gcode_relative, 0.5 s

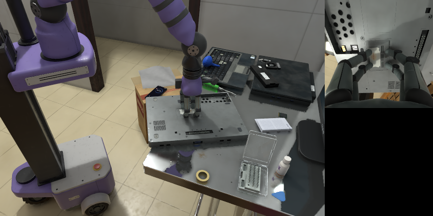R 427 -379 751, 1 -1 -100, -30 -95 0, 30, tips 18 -23 146, 18 23 146, -18 23 146, -18 -23 146. Camera 86 -945 1311, 30 71 -64, 92 -39 -1

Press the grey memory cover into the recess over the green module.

G91 G1 X-0.6 Y0.2 Z6.5 A0.0 B0.0 C0.0 S30.8
M100 (thumb) -0.1 -1.3 -0.5
M100 (ring) 0.0 0.6 1.2
